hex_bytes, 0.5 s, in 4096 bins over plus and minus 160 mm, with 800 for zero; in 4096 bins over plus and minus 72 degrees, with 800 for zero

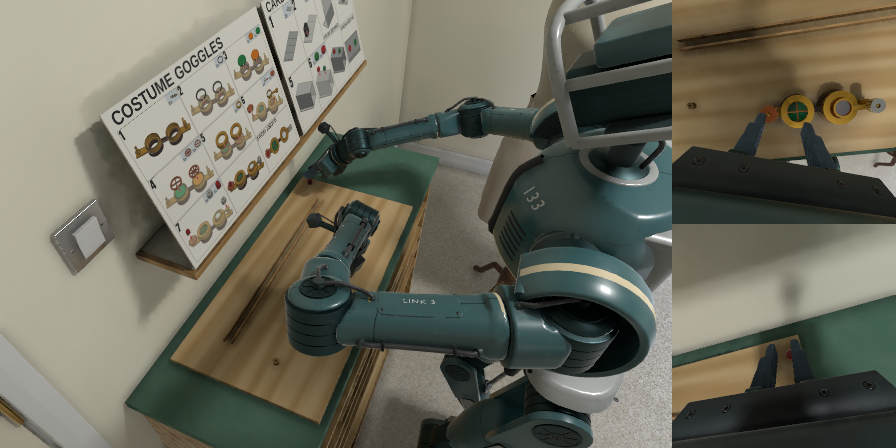R -75 848 1051, -64 70 31, 44 0 90, 20. L -10 807 631, -27 96 11, 67 10 74, 50. Base. Camera 911, 0 71 70, 100 0 0

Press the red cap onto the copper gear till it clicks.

72C83592D800800800D1B5B12A88018579856848C0800800800
